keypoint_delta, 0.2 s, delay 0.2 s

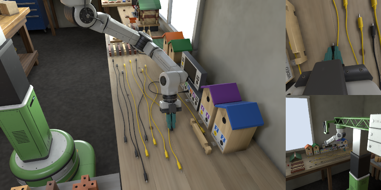R 134 690 682, 7 91 -42, -99 0 -16, 10. Base. Camera 712, 0 60 80, 100 0 0

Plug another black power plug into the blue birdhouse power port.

R501453489502500505524500503 B500500500
